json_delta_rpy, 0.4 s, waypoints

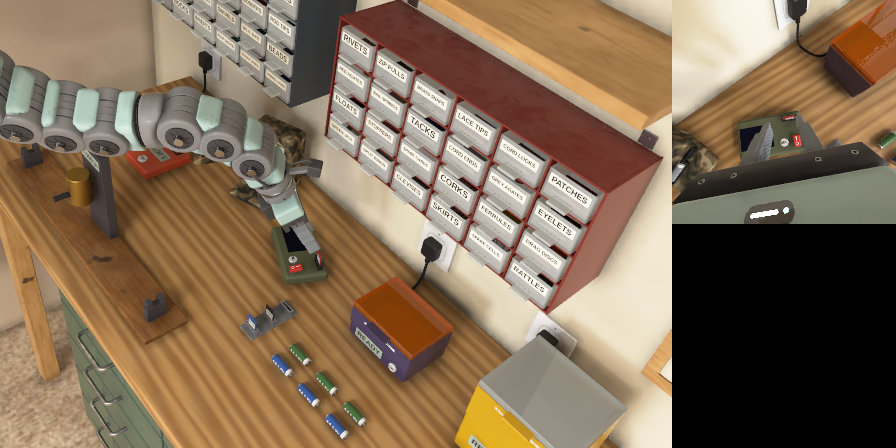R 657 -325 100, 43 -19 -88, -40 -91 0, 40. Camera -26 -1030 1052, 54 50 -68, 75 -65 12

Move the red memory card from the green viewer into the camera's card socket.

{"arm": {"position": {"x": -0.3, "y": -10.3, "z": -1.0}, "rotation": {"roll": -0.4, "pitch": 0.3, "yaw": -2.0}}}
